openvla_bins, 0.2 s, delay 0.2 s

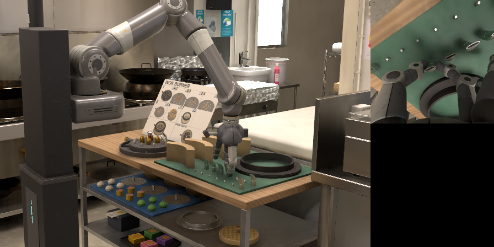R 162 167 2042, -2 97 26, -11 -26 96, 12, tips 0 -19 176, 30 120 161, 0 16 178, -30 118 163. Camera 632, 1 -98 -21

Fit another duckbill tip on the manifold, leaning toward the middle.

116 96 136 128 147 132 0 128 128 128 128 124 130 128 128 128 128 124 131
